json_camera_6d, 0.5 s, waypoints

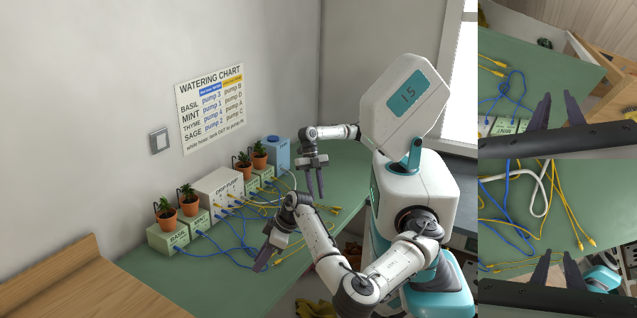R 319 154 1619, 15 99 1, 97 -15 18, 29. L 57 319 1204, -41 78 48, -19 44 -88, 31. Base. Camera 955, -6 -90 -44
{"right": {"position": [0.319, 0.154, 1.619], "rotation": [-0.184, 0.016, 0.983, 0.971, -0.150, 0.185], "gripper": 0.029}, "left": {"position": [0.057, 0.319, 1.204], "rotation": [0.891, 0.452, 0.030, -0.192, 0.438, -0.878], "gripper": 0.031}, "base": [0.000, 0.000, 0.000]}

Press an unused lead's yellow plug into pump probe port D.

{"right": {"position": [0.391, 0.171, 1.626], "rotation": [-0.622, 0.110, 0.775, 0.705, -0.351, 0.616], "gripper": 0.029}, "left": {"position": [0.057, 0.319, 1.204], "rotation": [0.891, 0.452, 0.030, -0.193, 0.437, -0.878], "gripper": 0.031}, "base": [0.000, 0.000, 0.000]}
